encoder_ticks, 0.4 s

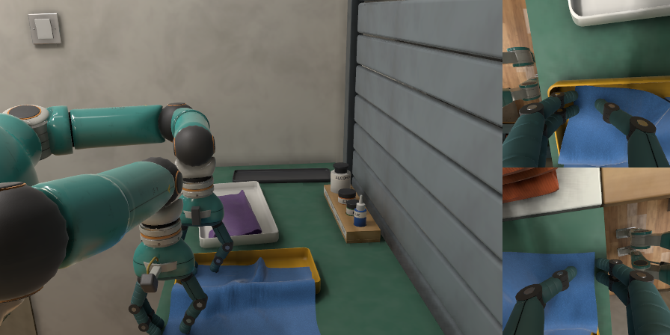R joints 121 76 -86 129 96 -79 -93, 412 -171 17, 1 0 -100, -99 14 -1, 26, tips 0 -22 145, 12 21 147, -12 21 147. L joints 113 41 -69 103 89 -94 -100, 461 0 21, 1 0 -100, 99 -12 0, 23, tips 0 21 145, 12 -20 146, -12 -17 146. Torso joints 340. Base. Camera 497 -819 477, 7 95 -31, 100 -8 -3
3420,2909,1064,3514,3143,1154,988,26,0,-22,145,12,21,147,-12,21,147,3336,2510,1262,3215,3063,973,906,23,0,21,145,12,-20,146,-12,-17,146,340,0,0,2048

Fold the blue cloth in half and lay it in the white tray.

3415,2907,1062,3505,3141,1156,980,16,0,-14,143,12,15,145,-12,15,145,3332,2506,1257,3207,3058,976,900,12,0,12,142,12,-14,144,-12,-13,145,339,0,0,2048
